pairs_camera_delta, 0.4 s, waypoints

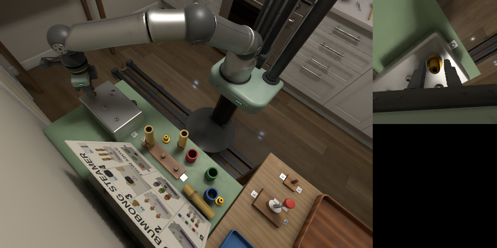R -357 -121 704, -11 48 87, -26 -86 44, 33. Camera 713, 11 -48 -87

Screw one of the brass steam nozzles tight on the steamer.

position x=-1 y=+0 z=-1 rotation rx=+1.3 ry=-5.7 rz=-10.3
